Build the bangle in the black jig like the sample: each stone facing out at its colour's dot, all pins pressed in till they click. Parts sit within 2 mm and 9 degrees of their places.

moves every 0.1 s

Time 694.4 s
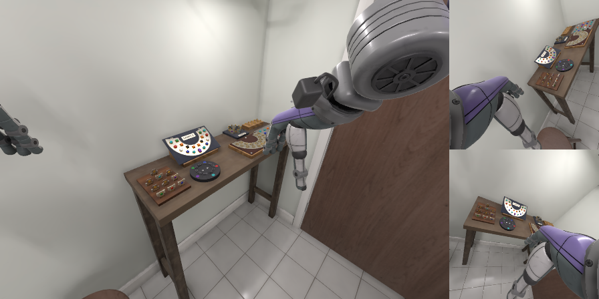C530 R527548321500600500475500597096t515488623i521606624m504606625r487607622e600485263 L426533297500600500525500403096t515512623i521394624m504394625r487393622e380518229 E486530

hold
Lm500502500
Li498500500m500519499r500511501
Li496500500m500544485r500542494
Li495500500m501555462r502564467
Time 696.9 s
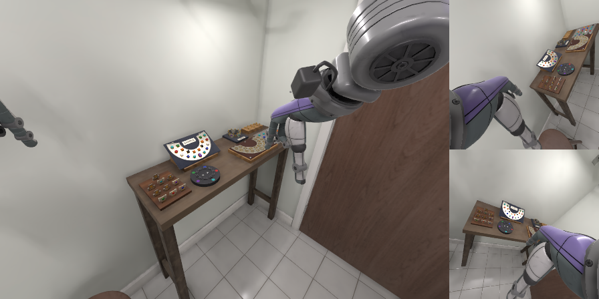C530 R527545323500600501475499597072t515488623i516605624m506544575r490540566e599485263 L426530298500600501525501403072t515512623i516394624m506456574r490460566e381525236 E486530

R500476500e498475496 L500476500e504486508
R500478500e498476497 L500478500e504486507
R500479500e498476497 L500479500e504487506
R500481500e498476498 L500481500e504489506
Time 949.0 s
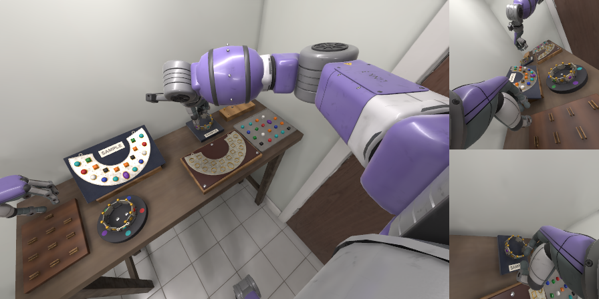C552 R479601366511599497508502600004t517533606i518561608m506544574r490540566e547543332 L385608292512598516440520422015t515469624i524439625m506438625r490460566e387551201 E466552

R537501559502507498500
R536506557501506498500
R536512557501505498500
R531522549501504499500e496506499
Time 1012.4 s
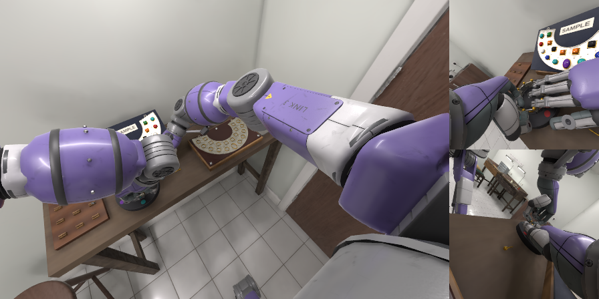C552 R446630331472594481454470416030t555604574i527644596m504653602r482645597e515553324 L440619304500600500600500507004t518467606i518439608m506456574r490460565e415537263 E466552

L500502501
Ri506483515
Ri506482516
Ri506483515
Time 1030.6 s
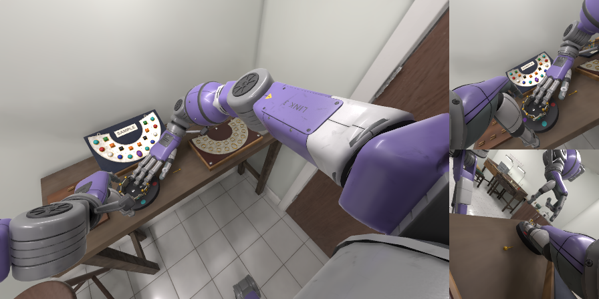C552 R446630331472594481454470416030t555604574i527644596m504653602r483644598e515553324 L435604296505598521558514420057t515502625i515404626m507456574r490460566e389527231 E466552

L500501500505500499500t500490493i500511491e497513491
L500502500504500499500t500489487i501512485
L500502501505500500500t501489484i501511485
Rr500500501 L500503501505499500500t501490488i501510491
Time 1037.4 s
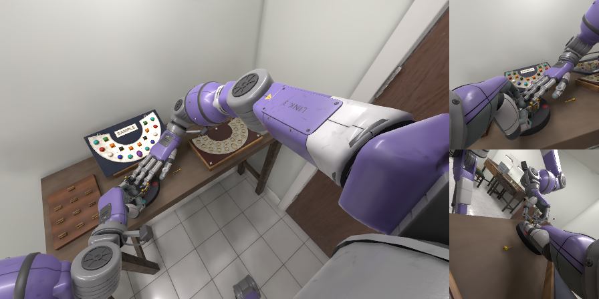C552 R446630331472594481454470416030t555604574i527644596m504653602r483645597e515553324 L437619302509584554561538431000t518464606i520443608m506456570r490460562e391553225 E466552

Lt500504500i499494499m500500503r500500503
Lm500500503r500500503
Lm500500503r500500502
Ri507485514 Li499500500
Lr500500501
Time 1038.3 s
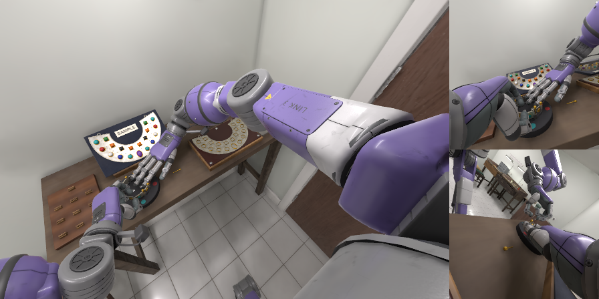C551 R446630331472594481454470416030t555604574i527644597m504653602r483645598e515554325 L436614300507587549561535429005t518467606i518438608m506456574r490460566e390551223 E466552

Ri507485513 L502477500477497504500e500464526
L503478501474497504500
Ri507485513 L503481501478498503500
Ri507485513 L502485500487499502500
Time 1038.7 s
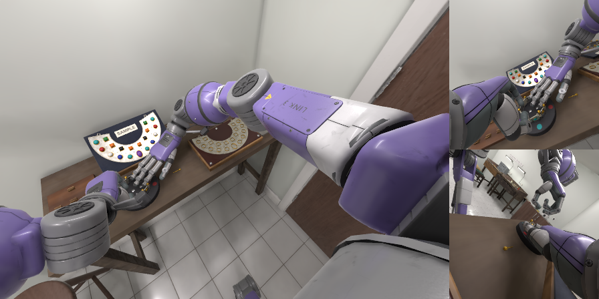C552 R446630331472594481454470416029t555604574i527643597m504653602r483645598e515553324 L437606299502598521562515423005t518467606i518438608m506456574r490460566e391537233 E466552

L501492500
L501497500498500500500
L501500501499500500500
hold
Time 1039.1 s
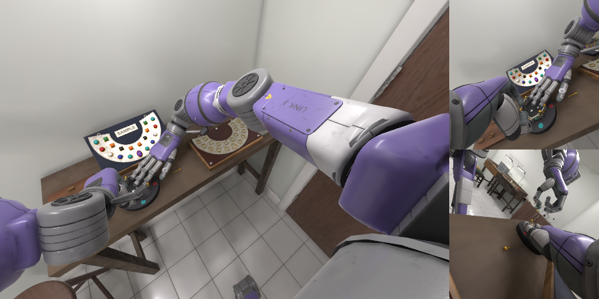C552 R446630331472594481454470416029t555604574i527643597m504653602r483645598e515553324 L437604298501598518563513423005t518467606i518438608m506456574r490460566e391535234 E466552

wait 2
Ri507486513
hold
L500505502501499501500t500499500i500501500
Ri507486513 L500512505503499502500t501496498i501504498m500500499r500500499
L500519507505498504500t500499500i500502500m501500500r500500501e507516510
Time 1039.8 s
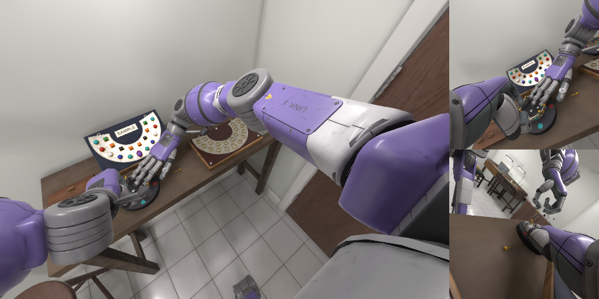C551 R446630331472594481454470416030t555604574i527644597m504653602r483645598e515553324 L437606299500598520563515424004t518466606i518439607m506456574r490460566e392537235 E466552

L500524508506497505500t500496498i501504498m500500498r500500498e509519512
L501523507505498504500t500493497i501506497m500500497r500500497
L501518505504499503500t500502501i500499501m500500501r500500501
L500511503503499502500m500500502r500500502
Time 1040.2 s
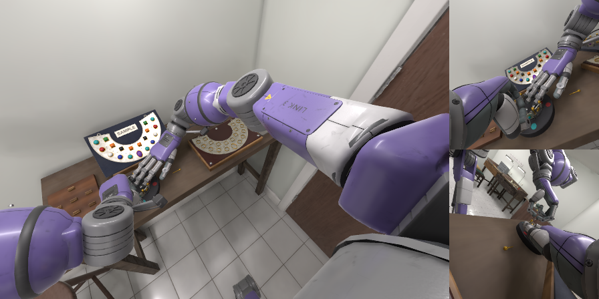C552 R446630331472594481454470416030t555604574i527644596m504653602r483645597e515554324 L437615302494596526564524427000t518461604i519444605m506457572r490460564e395545239 E466552

hold
Ri507485513
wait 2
Ri507486513
Ri507485513 L500502501
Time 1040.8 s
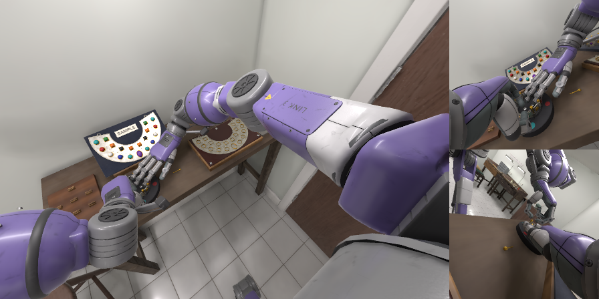C552 R446630331472594481454470416029t555604574i527643597m504653602r483645597e515554324 L437616302493596528564526428004t518467606i518440608m506456574r490460566e396546239 E466552

L500504502
Ri507485513 L500506502
Ri507486513 L500506502
Ri507485513 L499507502
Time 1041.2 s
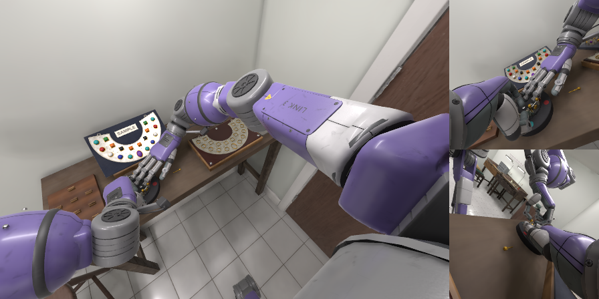C552 R446630331472594481454470416029t555604574i527643597m504653602r483645598e515554324 L437618303493596528564526428004t518467606i518440608m506456574r490460566e396547239 E466552

Ri507486513 L499507502
L500506502
Rr500500499 L500504502500500501500
Rr499500500
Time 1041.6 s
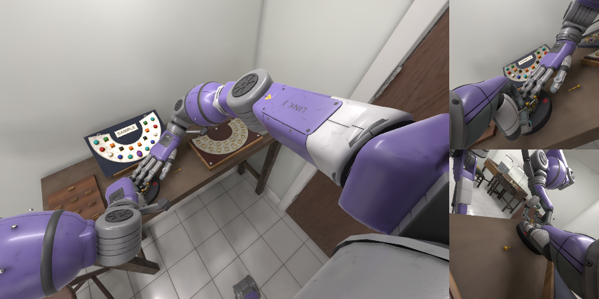C552 R446630331472594481454470416030t555604574i527644597m504653602r483645597e515554324 L436620303492596528564526428004t518467606i518440608m506456574r490460566e396548239 E466552

hold
hold
hold
Lt499496500i500504500
Rr500500499 Lt499495500i500505500
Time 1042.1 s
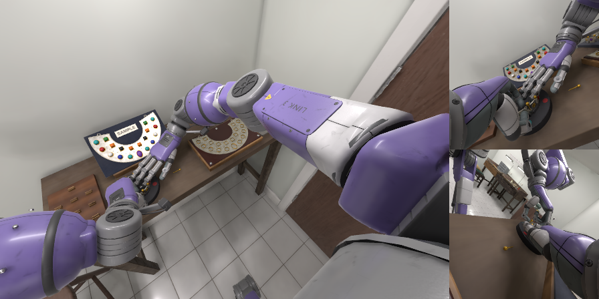C552 R446630331472594481454470416030t555604574i527644597m504653602r482645597e515554324 L436620303492596528564526428003t518467606i518440608m506456574r490460566e397548240 E466552

Lt499500500
Rr500499500 Lt501501500i501505500
Rr500500501 Li501505500
Rr500500501 Li500501499
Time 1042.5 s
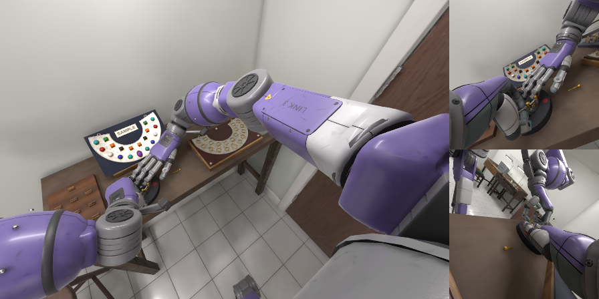C552 R446630331472594481454470416030t555604574i527644597m504653602r482645597e515554324 L436620303492596528564526428000t518466607i519446608m506456574r490460566e397548240 E466552

Lt500495498i500503498m500500499r500500499
Lt500491496i501506496m500500497r500500497
Lt501488495i502508496
Lm500500497r500500497
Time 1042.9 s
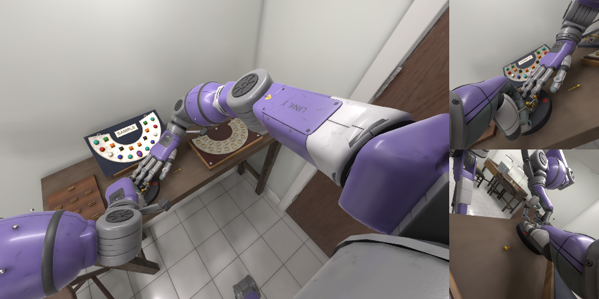C551 R446630331472594481454470416030t555604574i527644597m504653602r483645598e515554324 L436620303492596528564526428000t518465607i520448607m506456571r490460564e397549240 E466552

L500500501m500500497r500500497
Lt500489494m500500497
L501500502500500500500i498507495m500500497r500500497
Lt500489494m500500497r500499497
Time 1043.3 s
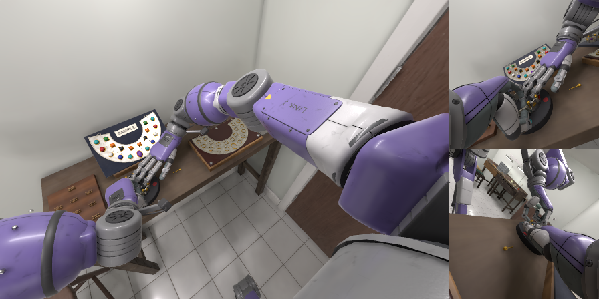C551 R446630331472594481454470416029t555604574i527643597m504653602r483645598e515554324 L436620303492596528564526428000t519465607i523449607m506456568r490460560e397549240 E466552

hold
Lm500500497r500499497
hold
hold
L501500502500496499500t501489494m500499498r500499499e503500505
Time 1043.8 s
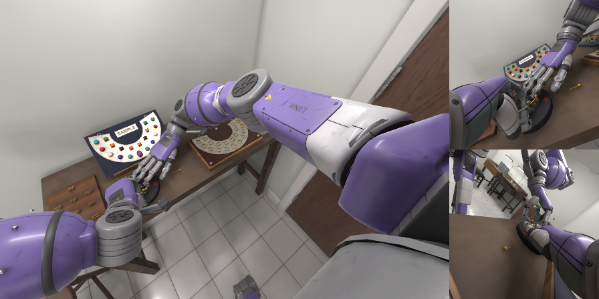C551 R446630331472594481454470416029t555604574i527643597m504653602r483645598e515554324 L436620303492596528564526428000t519465607i523449607m506456564r490458556e397549240 E466552

L501500501500491498500e505504507
L501500501501488498500
L501500500501488498500
Ri508485514 L501500500501489498500
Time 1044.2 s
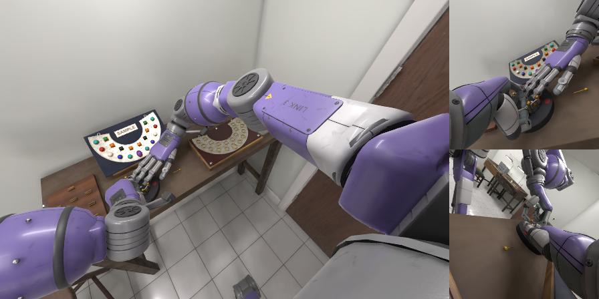C552 R446630331472594481454470416030t555604574i527644597m504653602r483645598e515553324 L436620303491596527575525438000t518464607i523449607m506455563r490458556e399551242 E466552

L501500500500490498500
L500501500500494499500
Ri507485513
Ri507484514
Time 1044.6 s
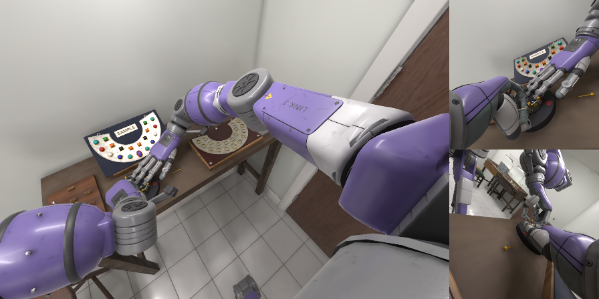C552 R446630331472594481454470416030t555604574i527644597m504653602r483645598e515553324 L437620302490596527581524446000t518464606i523450606m506455563r490458556e400553242 E466552

Ri507485513
Ri507485513 L500500501
Lt503490495i498507496r500499500
hold
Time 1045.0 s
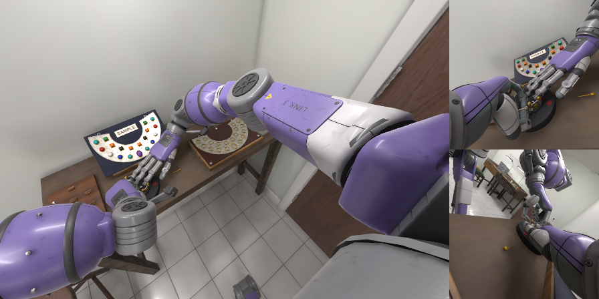C552 R446630331472594481454470416029t555604574i527643597m504653602r483645598e515553324 L436620302490596527580524446000t518464607i522449607m506455563r490457556e400553243 E466552

Ri507486513r500500499 L500499501
L500498500t503489494i501506496
L500496500t503492495i501504497e499495501
Rr499500500 L501496500t501494496i501503498
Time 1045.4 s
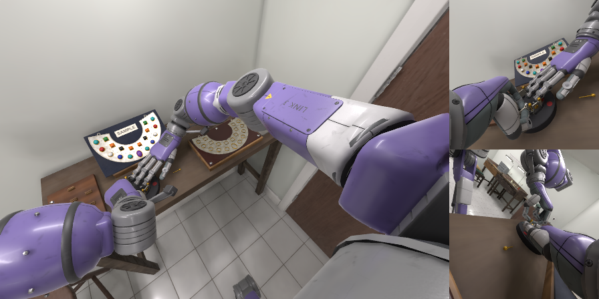C552 R446630331472594481454470416030t555604574i527644596m504653602r483645597e515553324 L436619302490596527580524445000t520464607i519448607m506455562r490457556e400552243 E466552

L501495500
Rr500500501 L501495499
Rr500499501 L500494499i500504498
Rr500500501 L500494500
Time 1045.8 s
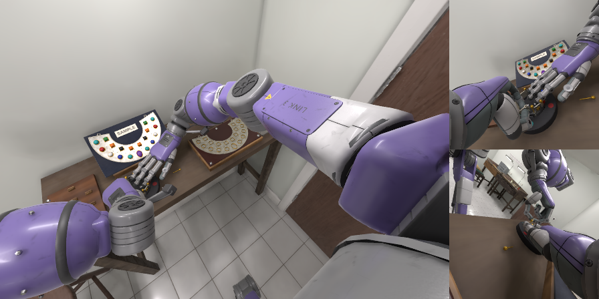C552 R446630331472594481454470416030t555604574i527644596m504653602r482645597e515553324 L436617302490596527580524445000t520464607i519448607m506455562r490457556e399551243 E466552

Lt500494497
Ri507485514
Rr500500499
Lt499493496i501505497
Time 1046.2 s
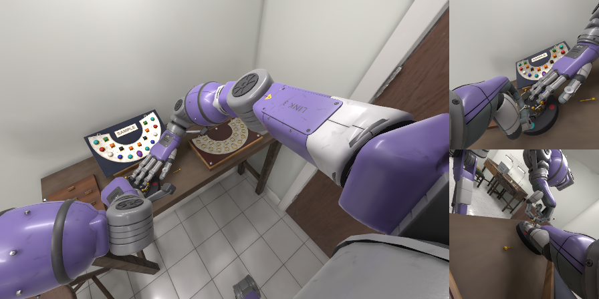C552 R446630331472594481454470416030t555604574i527644596m504653602r483645598e515554324 L436616302490596527580524445000t520464607i519448607m506455562r490457556e399551242 E466552

Rr500500499
hold
Ri507485513r499501498 L500499500i501506497
L500491500t500492496
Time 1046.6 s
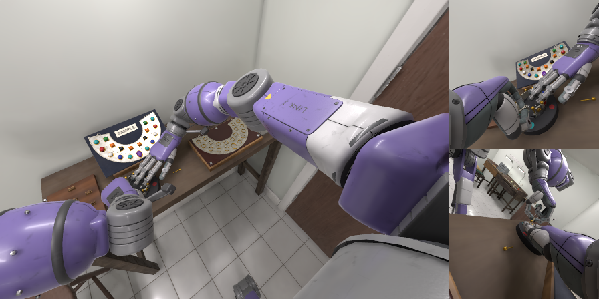C552 R446630331472594481455469416029t555604574i527643597m504653602r483644599e515553324 L436616302490596527580524445000t519464607i519448607m506455562r490457556e399551242 E466552

Rr499501497 L497483499499501499500
Rr499501497 L487481496497504498500t500492495i501506496e486479486
Rr499502496 L476485491494507498500e478473473
Ri507486512r499502496 L470491488491511497500e477472464
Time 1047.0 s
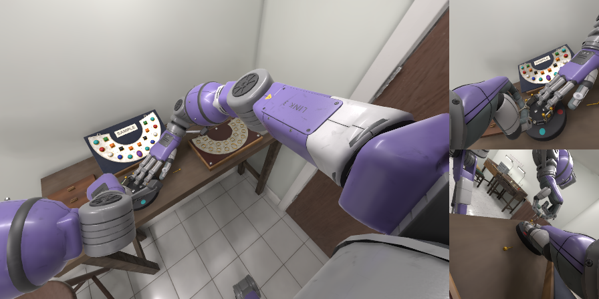C552 R446630331472594481454469416029t555604574i527643597m504653602r483644599e515553324 L431609300493597523578520440000t519464607i519448607m506455562r490457556e394543237 E466552

Rr499502495 L468497487488514497500i502507496e478473459
Rr499503494 L468500488486516497500t500491494i502508495e482473460
Rr499504492 L469500489486516497500e487476464
Rr500501500 L468501489487516498500t500490495i499509495e491478469
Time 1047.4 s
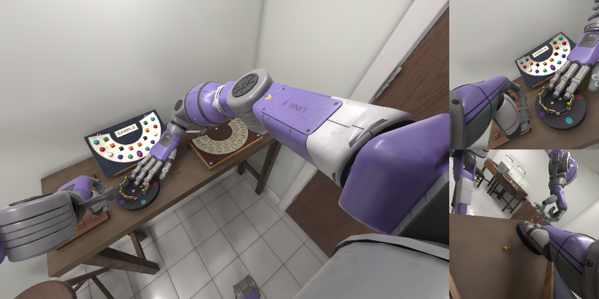C552 R446630331472594481454470416029t555604574i527643597m504653602r482647593e515554324 L419609294500600506564505423000t518463606i523449607m506455562r490457556e386533221 E466552

Rr501498504 L470506488488515499500e494485475
Rr501498504 L479516492491511500500
Rr500498503 L487526495493507500500
Rr500499501 L495525498
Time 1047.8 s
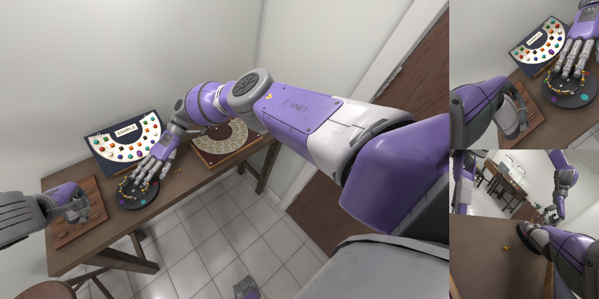C551 R446630331472594481454470416029t555604574i527643597m504653602r482646596e515553325 L410615289501600492551493414000t516463606i520448608m506455562r490457556e385530215 E466552

Ri507486513 L499516500499501500500t505491495
Rr500500499 L501507501
Rr500499500
R505507502i507486513
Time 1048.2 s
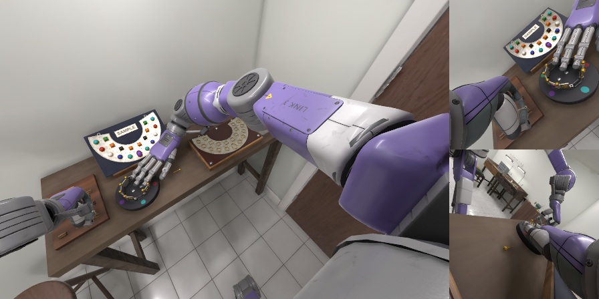C552 R446630331472594481454470416030t555604574i527644596m504653602r483645597e515553325 L410619289501600491550492414000t519463606i520449608m506455562r490457556e385533216 E466552

Rr500500501 Lt500492496i501507495
R505508502r500500501 Lt500495498i501505497
Lt500496498i501504497
Lm500500501
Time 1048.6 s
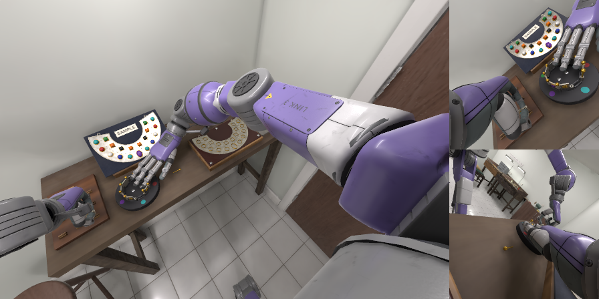C552 R446630331472594481454470416030t555604574i527644597m504653602r483645598e515553325 L410619289501600492550492414000t519463607i520449608m506455562r490457556e385533216 E466552

hold
hold
L500501501503496499500
L500502501507492499500
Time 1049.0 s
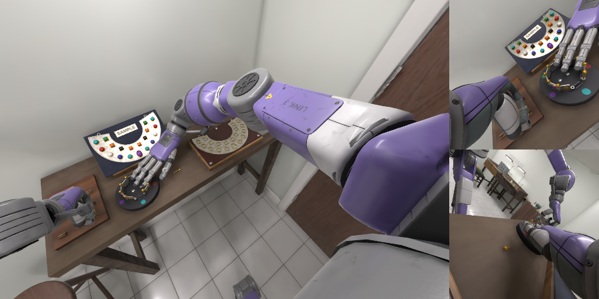C552 R446630331472594481454470416030t555604574i527644597m504653602r483645598e515553324 L409619289502600494553494415000t519463606i520448608m506455563r490457556e385533215 E466552

L500502501509490499500
L501503500509489499500
L500502501509489498500
L500503500508490498500e501508496
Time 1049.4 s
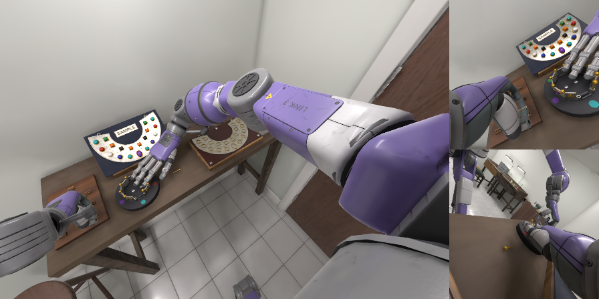C552 R446630331472594481454470416030t555604574i527644597m504653602r483645598e515553324 L409620290504600508565503424000t519463606i520448608m506455563r490457556e385538212 E466552

L500501501505494499500
hold
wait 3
L501501501
L500502501
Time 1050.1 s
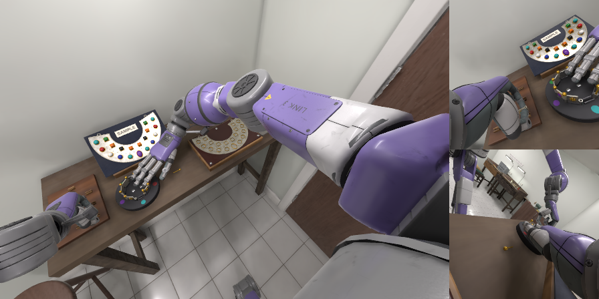C552 R446630331472594481454470416030t555604574i527644597m504653602r483645598e515554324 L410621290504599511568505427000t519463606i520448608m506455563r490457556e385539212 E466552

L500503500t500497499r500501501
L500503500
L500504500
L500504501
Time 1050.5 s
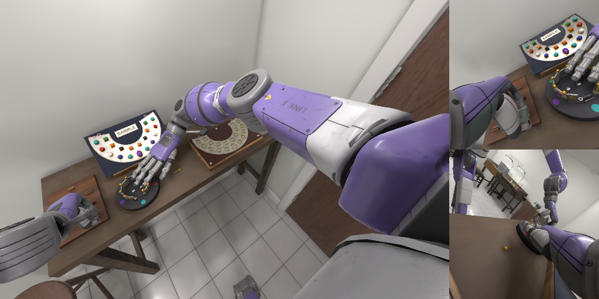C552 R446630331472594481454470416030t555604574i527644597m504653602r483645598e515554324 L409622290504599511568505427000t519463607i520448608m506455563r490458557e385540212 E466552

L501504501
Ri506485514 L501503501
L500502501
hold
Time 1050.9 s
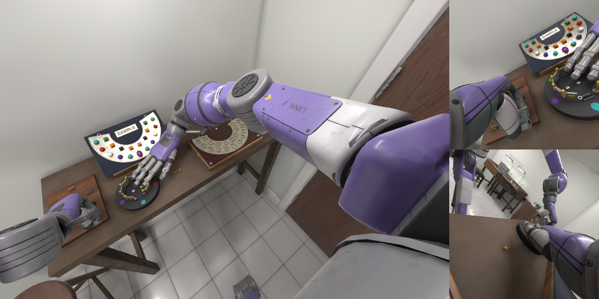C552 R446630331472594481454470416030t555604574i527644597m504653602r483645598e515554324 L410623290504599511568505427000t519463606i520449608m506455563r490458557e385541212 E466552

L500500501t500495498i501506496
Lr500499499
hold
Lm500500499
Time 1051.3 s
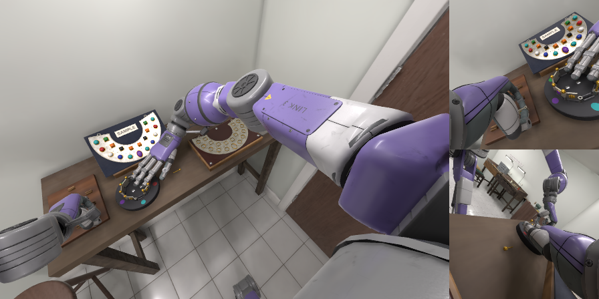C552 R446630331472594481454470416030t555604574i527644597m504653602r483645598e515554324 L410623290504599511568505427000t519463607i520449608m506455563r490457556e385541212 E466552

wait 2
Lt499497499i500504497
Lt500499500i500501500
Ri507485513 Lt500501500i500499500m500500501
Lt500502500i500498500
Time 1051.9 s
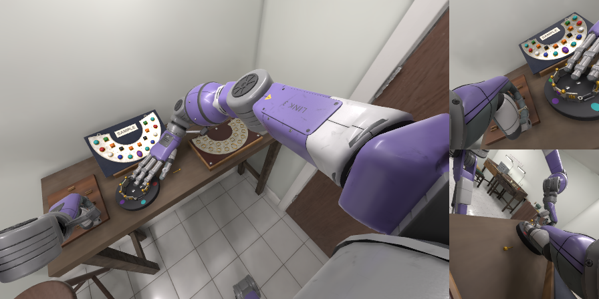C552 R446630331472594481454470416029t555604574i527643597m504653602r483645598e515554324 L410623290504599511568505427000t519464607i520448608m506455563r490457556e385541212 E466552

Lt500503500i500498500
Lt500503500i500497500
Lt500505501i500492500m500501502r500501502
Lt499502500i499493500m500501506r500501505
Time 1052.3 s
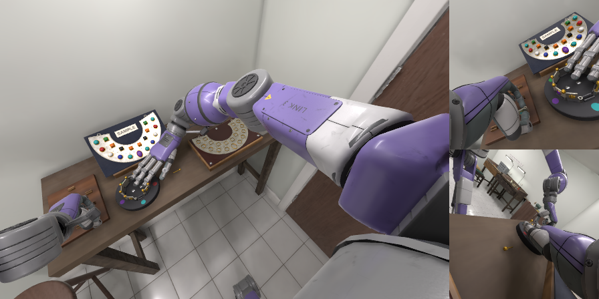C552 R446630331472594481454470416029t555604574i527643597m504653602r483645598e515554324 L409623290504599511568505427004t519468607i520442608m506456564r490457557e385541212 E466552

Lt499500500m500501507r500501505
Lt499498499m500500506r500501505
Li499500500m500500505r500501505
R505506503i507486513 Lr500501504
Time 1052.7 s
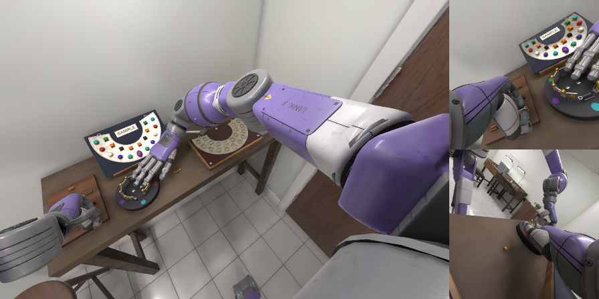C552 R446630331472594481454470416029t555604574i527643597m504653602r483645598e515554324 L410623290504599511568505427004t518467606i518439608m506457572r490459564e385541212 E466552

R505505503 L500497500r500501503
R505503502i507487512 L500488500m500500501
R505498502 L501477502499499501500
R505489502 L504469504494497502500
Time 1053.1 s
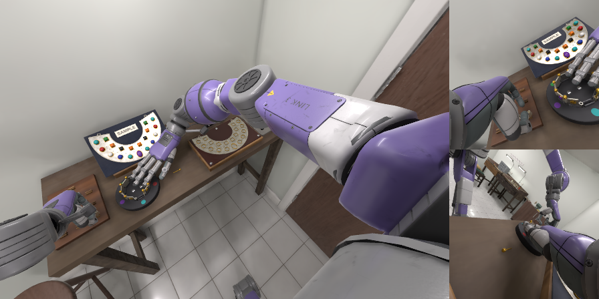C552 R446628331473595482454471416028t555604574i527640601m504653602r483645598e516552325 L410617290503599510568505427004t518467606i518439608m506457574r490460566e385539211 E466552

R505480501502499499500 L506468506491495503500e501479521
R505472496499502498500i506492506 L507475505492496503500
R504468489496506496500i504497502 L505484503495497502500
R503469481493509495500i501504497 L503492501
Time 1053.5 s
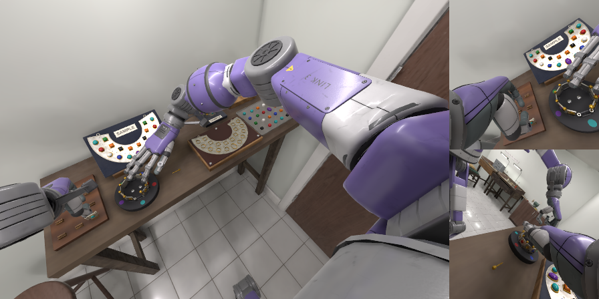C552 R447617328476595481448471420023t555604574i533631608m504653602r483645598e523542330 L411607291500600500572501431004t518467606i518439608m506457574r490460566e385532218 E466552

R503476477493510494500i495510492
R503484479494508496500i494511490
R503491486i495507493 L500501500
R502497493i498504496
